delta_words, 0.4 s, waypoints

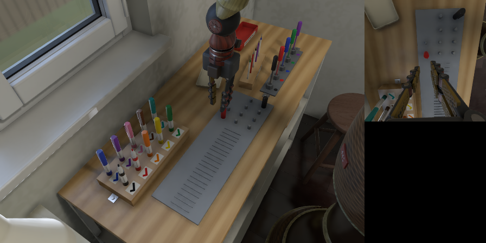R 76 651 642, 0 100 -1, 83 -1 -55, 28. Camera 755, -4 76 65, 100 6 0

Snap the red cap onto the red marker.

R right 19 down 19 away 22 tipaway 0
